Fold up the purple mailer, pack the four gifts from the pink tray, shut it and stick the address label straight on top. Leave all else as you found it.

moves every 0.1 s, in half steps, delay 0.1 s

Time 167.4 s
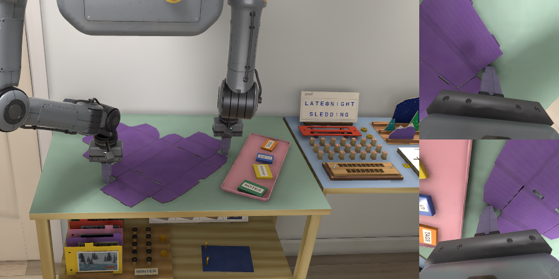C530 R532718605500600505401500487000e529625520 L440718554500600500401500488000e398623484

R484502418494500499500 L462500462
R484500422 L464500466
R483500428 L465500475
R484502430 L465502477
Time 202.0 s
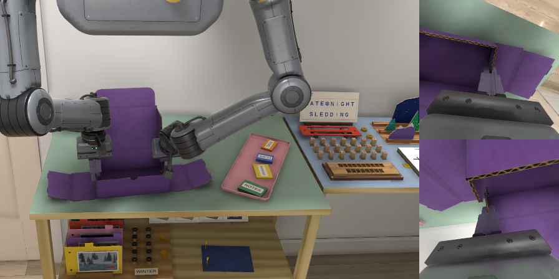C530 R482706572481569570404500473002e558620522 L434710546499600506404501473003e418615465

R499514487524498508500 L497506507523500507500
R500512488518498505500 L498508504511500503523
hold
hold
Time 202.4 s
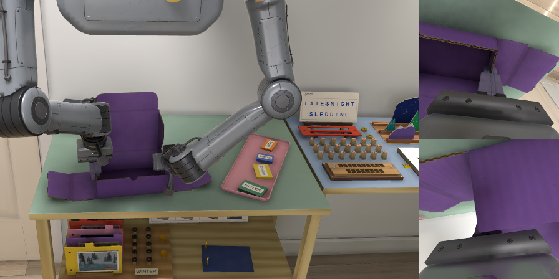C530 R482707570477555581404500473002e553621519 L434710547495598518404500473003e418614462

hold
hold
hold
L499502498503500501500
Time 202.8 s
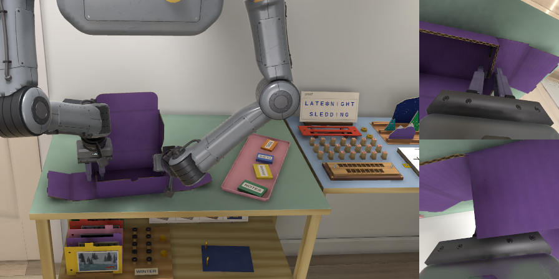C530 R482707570477554581404500473002e552621518 L433711547495598519404500473026e418614462

hold
hold
hold
hold
hold
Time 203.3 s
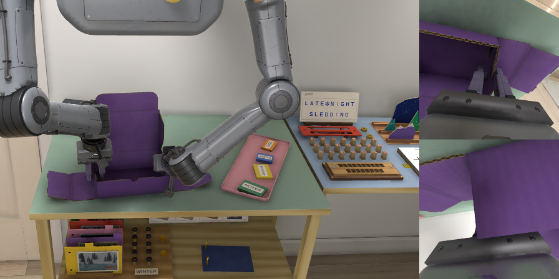C530 R482707570477554581404500473002e552621518 L433711547495598520404500473026e418614461

L500500496
hold
L500500496
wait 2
L501490497
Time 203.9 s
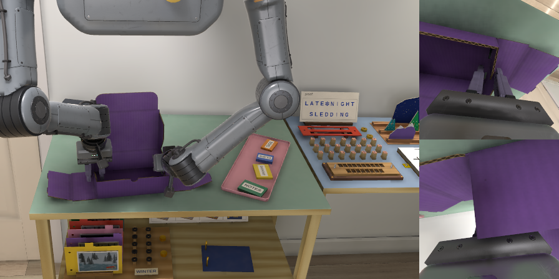C530 R482707570477554581404500473002e552621518 L433711547495598520404500473026e418613461

L501474494
L499456491
L495446492504500500504
L485454495512502500500
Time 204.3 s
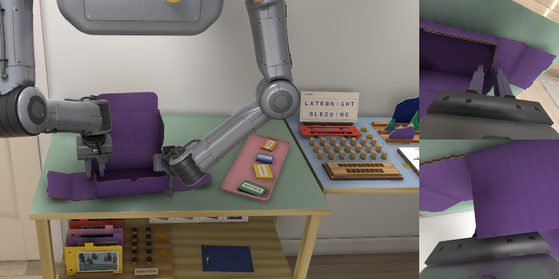C530 R482707570477554581404500473002e552621518 L433703546495598521404501473026e416611457

L474468500522504501500
L463484505531506500500
L457494506535506499500
L455496507537506498500
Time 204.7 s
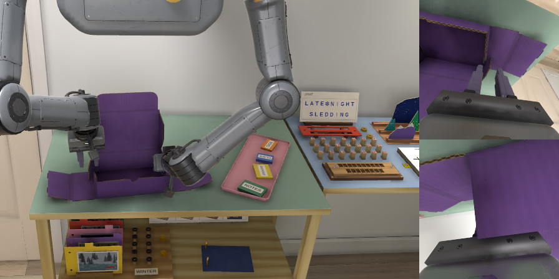C530 R482707570477554581404500473002e552621518 L428698546496594535403505476030e410606450

L456496509536506497500
L457498506536506497500
L457498503535506495500
L458500498527504490500
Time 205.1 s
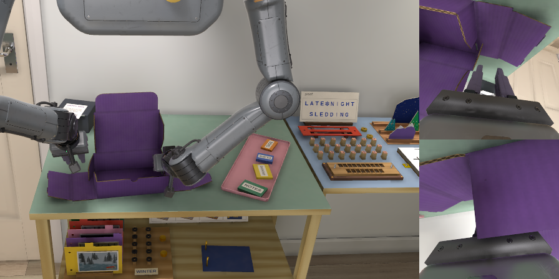C530 R482707570477554581404500473002e552621518 L418697548499580559402512483030e398601445

L462506493518502484500
L466514488508500476500
L465518482501500468500
L466520479497498464500
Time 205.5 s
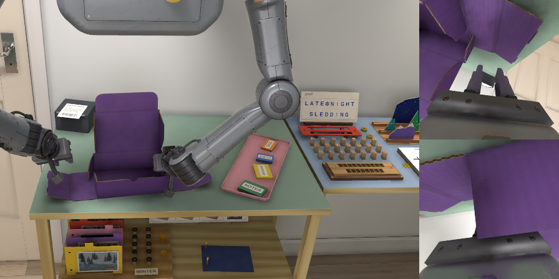C530 R482707570477554581404500473002e552621518 L410698547509570571404526487030e388598444

L469520477494498464500
L472522478494498464500
L469522477494498464500
L471522480495498465500
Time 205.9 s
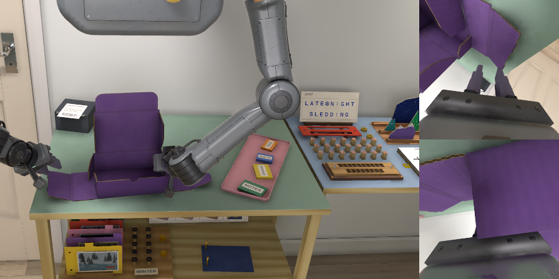C530 R482707570477554581404500473002e552621518 L403703543527567569415551484030e377597447

L476524484495500470500
L487528494496500479500
L497532502497500488500
L505528504499500494500
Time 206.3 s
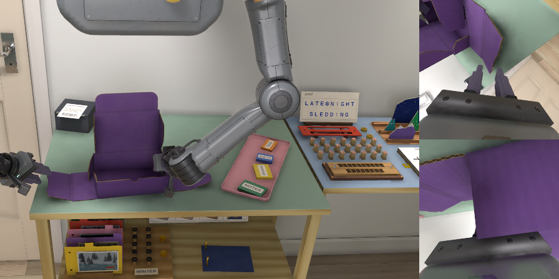C530 R482707570477554581404500473002e552621518 L398708540541562567429568482030e372599454

L503520505
hold
hold
hold
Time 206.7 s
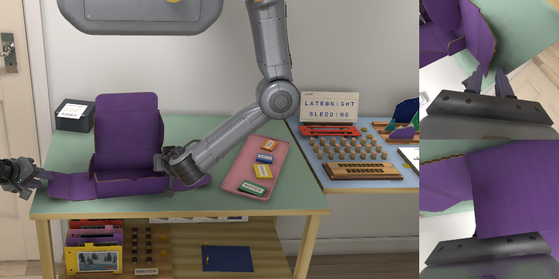C530 R482707570477554581404500473002e552621518 L399712542543561567431570481030e373603458

L497486492500500500497
L495470489
L495452484498500504500
L499442487495502508500
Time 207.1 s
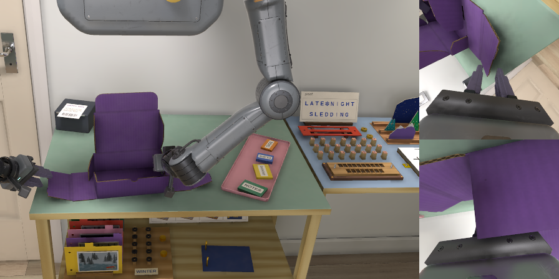C530 R482707570477554581404500473002e552621518 L398709541543561567431570481030e372600455

L512456493490502514497e486462471
L524476501485502521500
L536488505483504525497
L540496508479506527500
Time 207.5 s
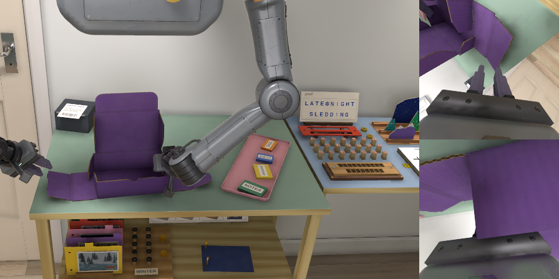C530 R482707570477554581404500473002e552621518 L402699540535572560422558476021e370593448

L540498508479506530497
L539498509479504530500
L539496509479504530497
L539496509479506530500
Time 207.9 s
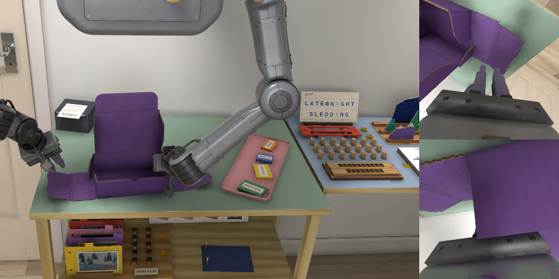C530 R482707570477554581404500473002e552621518 L411699542520587546411535472015e378598448

L538496507479506530497
L538498507480504529500
L532506506483504525497
L525518503484504520500
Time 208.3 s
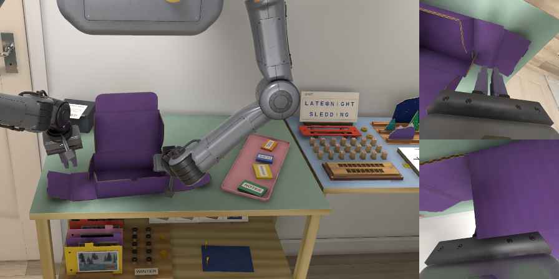C530 R482707570477554581404500473002e552621518 L419698544502595531404511472008e388606454

L514534500490502514497
L509546499495500508500
L512546500
L518538503
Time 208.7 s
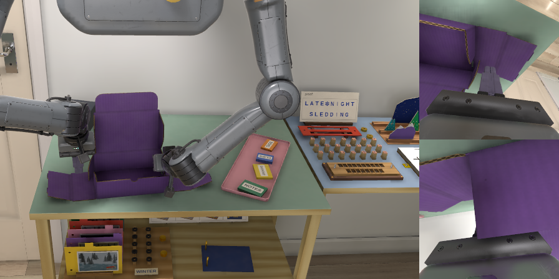C530 R482707570477554581404500473002e552621518 L422705545494597525404501473000e391611460

L529526505
L537514510
L543504508
L538500507
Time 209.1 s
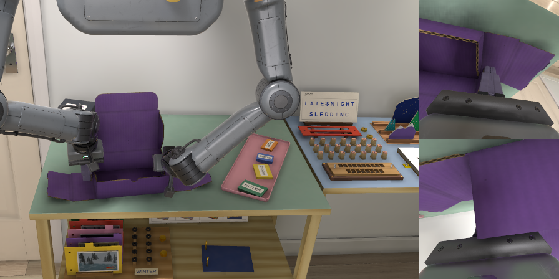C530 R482707570477554581404500473002e552621518 L429711547494597525404501473000e397615464

hold
L496498498
L473490491
L459480488
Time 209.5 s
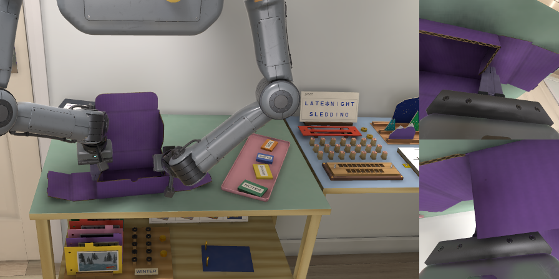C530 R482707570477554581404500473002e552621518 L432710548494597525404501473000e398615465

L455464485
L461452487502500496530
L464456487508498490500
L463470490512496485500
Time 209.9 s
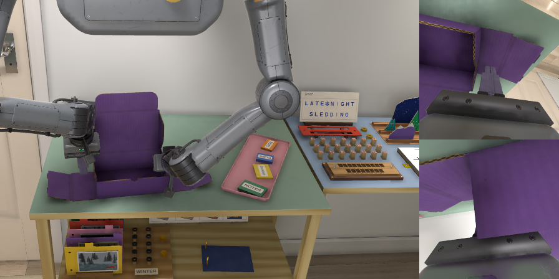C530 R482707570477554581404500473002e552621518 L424703545495596526404502473000e392611459

L462490488515496479500
L462506488519496474500
L461514487521496470500
L461516487520496468500
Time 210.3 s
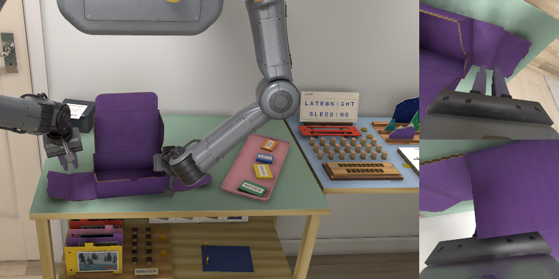C530 R482707570477554581404500473002e552621518 L416700543508593537406519472024e386602450

L461516487520496468500
L461514487521494470500
L459512488521494470500
L459514488521496470500
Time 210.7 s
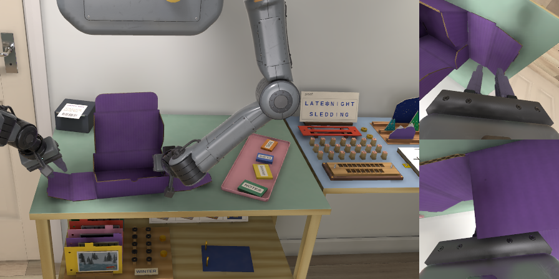C530 R482707570477554581404500473002e552621518 L407703541527581552415545473030e377597448

L461514491520496471500
L467516492517496475500
L481524500513496483500
L494530506508498490500
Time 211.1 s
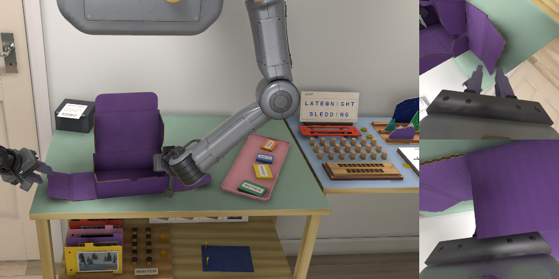C530 R482707570477554581404500473002e552621518 L398707539541564565429567479030e373599453

L503526508
L503518505
L501508502500500500500
hold
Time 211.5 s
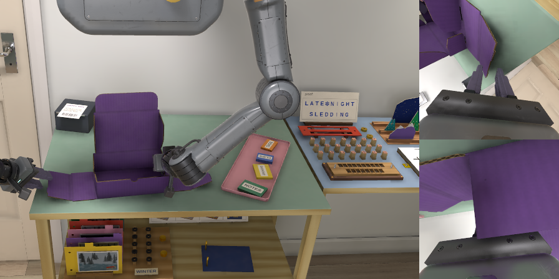C530 R482707570477554581404500473002e552621518 L399712541543561567431570481030e374603456

hold
L522500505
L545500512500500500478
L551502513
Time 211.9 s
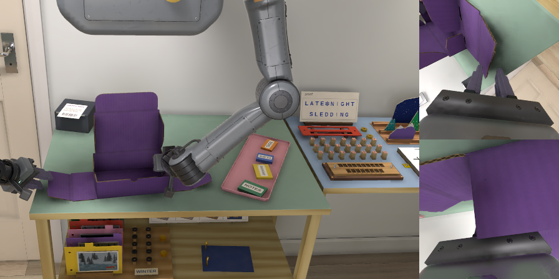C530 R482707570477554581404500473002e552621518 L400712541543561567431570481030e375603456

L540498508
L527478505
L528460504500500500500
L531454504496500512500
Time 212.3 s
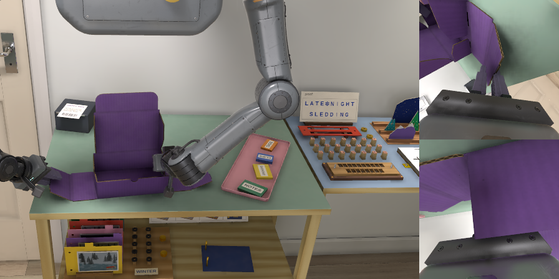C530 R482707570478554581404500474002e552621518 L407709543542562567430569481006e378602453

L529452505494500525500e512472462
L536454508493500530500
L542456511491500531500
L548460512491500531500
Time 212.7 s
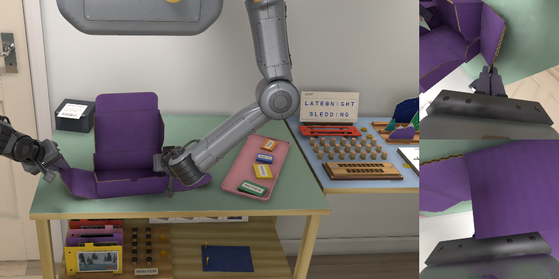C530 R482707570478554581404500473002e552621518 L413699545528573563418552477007e383597445

L553466514493500530496
L559476515493500530497
L562484516493500530500
L566492518493500530508
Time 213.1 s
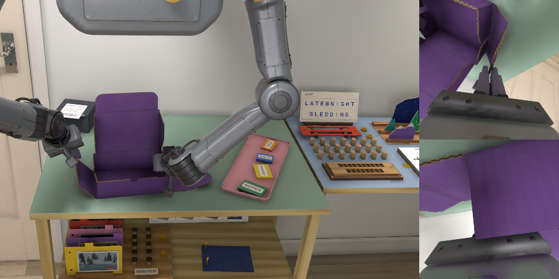C530 R482707570478554581404500474002e552621518 L422691547507582557407527474007e399599442

L569504520494502525532
L530506517510506515500
L483488515527512505500
L464478503532514501500
